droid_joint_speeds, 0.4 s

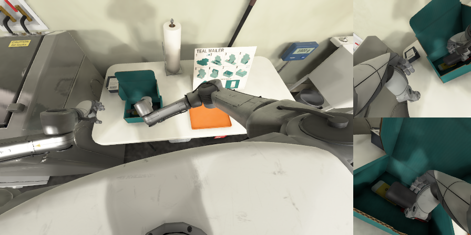R joints 54 12 -95 83 13 -76 114, 574 97 787, 4 7 -100, 99 -14 3, 51, tips 13 15 134, 25 81 135, 6 82 135, -11 82 131. L joints 47 84 -94 134 0 -54 101, 487 317 946, 7 0 -100, -100 5 -7, 59, tips 12 -13 134, 25 -88 135, 7 -89 135, -11 -89 131. Torso joints 828. Base. Head -13 64. Camera 116 -11 1505, 43 -10 -90, -23 -97 0

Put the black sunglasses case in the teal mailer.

[0.00, 0.00, 0.00, 0.01, 0.00, 0.00, 0.00, 0.58, 0.000, -0.049, 0.008, 0.002, 0.026, 0.005, -0.001, 0.017, 0.003, 0.000, 0.007, 0.001, 0.00, 0.00, 0.00, 0.00, 0.00, 0.00, 0.00, 0.43, 0.000, 0.000, 0.000, 0.000, 0.000, 0.000, 0.000, 0.000, 0.000, 0.000, 0.000, 0.000, 0.000, 0.000, 0.000, 0.000, 0.00, 0.00]
